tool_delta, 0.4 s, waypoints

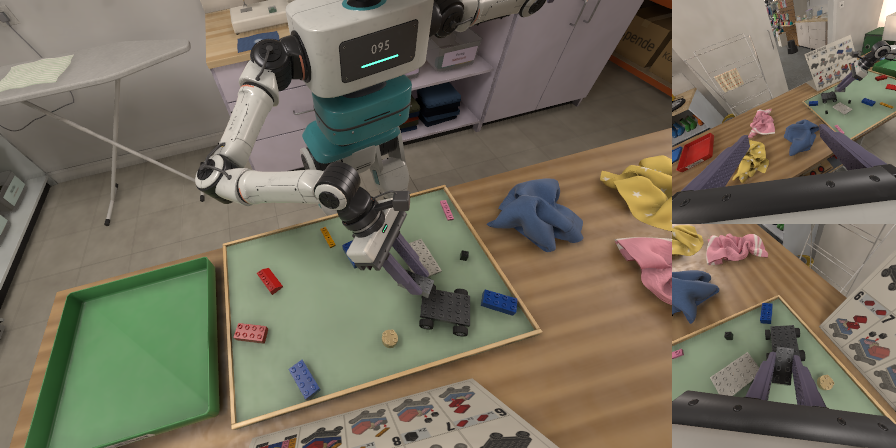R 107 575 275, 54 79 -28, -47 0 -88, 30. L 482 265 745, 0 55 -84, -99 13 8, 128. Base. Camera 674, -8 80 59, 100 9 0

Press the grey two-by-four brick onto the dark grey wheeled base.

R540498551515500480470 L500500500500500500500 B500500500
